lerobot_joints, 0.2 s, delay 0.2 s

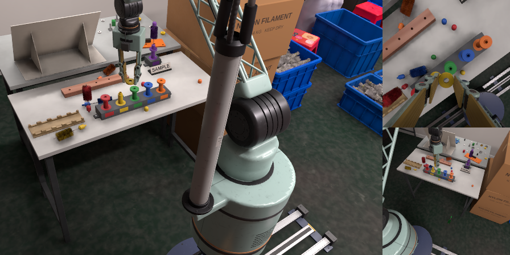R joints -1 45 110 -2 25 48, 757 8 933, 0 -2 -100, -71 -71 1, 41. Torso joints 220. Base. Camera -435 635 1858, 56 -49 -67, -57 -81 11
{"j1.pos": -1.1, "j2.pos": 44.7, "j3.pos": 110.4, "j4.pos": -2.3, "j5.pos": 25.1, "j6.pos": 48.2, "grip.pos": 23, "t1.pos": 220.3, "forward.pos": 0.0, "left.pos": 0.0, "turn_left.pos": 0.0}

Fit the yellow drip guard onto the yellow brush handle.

{"j1.pos": -4.2, "j2.pos": 47.1, "j3.pos": 109.2, "j4.pos": -0.2, "j5.pos": 23.7, "j6.pos": 49.4, "grip.pos": 20, "t1.pos": 220.2, "forward.pos": 0.1, "left.pos": -0.1, "turn_left.pos": 0.0}
